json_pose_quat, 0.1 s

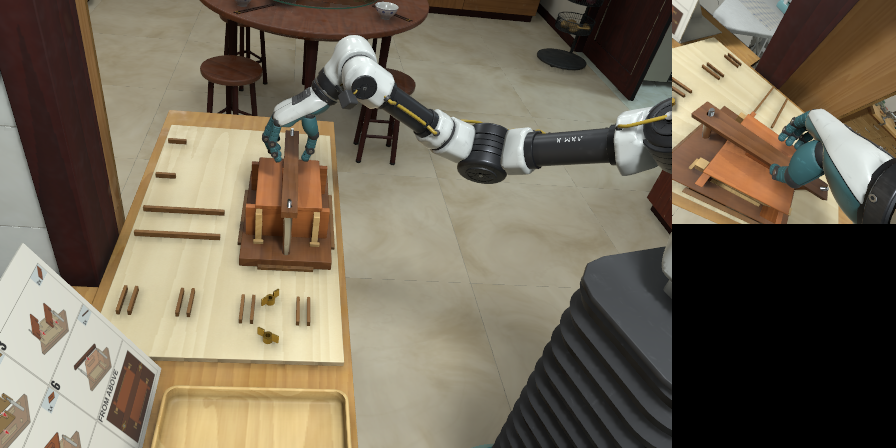R 541 -539 182, -1 0 -100, 98 -22 -1, 38, tips 15 20 124, 21 73 126, 4 73 125, -13 74 122, -27 76 109. Base. Camera 795 362 777, -29 -72 -63, -95 30 10
{"arm": {"position": [0.541, -0.539, 0.182], "rotation": [0.000, -0.781, -0.625, 0.004], "gripper": 0.038, "thumb": [0.015, 0.020, 0.124], "index": [0.021, 0.073, 0.126], "middle": [0.004, 0.073, 0.125], "ring": [-0.013, 0.074, 0.122], "little": [-0.027, 0.076, 0.109]}, "base": [0.000, 0.000, 0.000]}

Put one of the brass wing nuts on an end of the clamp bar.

{"arm": {"position": [0.542, -0.539, 0.182], "gripper": 0.045, "thumb": [0.015, 0.007, 0.125], "index": [0.019, 0.088, 0.127], "middle": [0.005, 0.055, 0.111], "ring": [-0.012, 0.061, 0.114], "little": [-0.026, 0.068, 0.107]}}
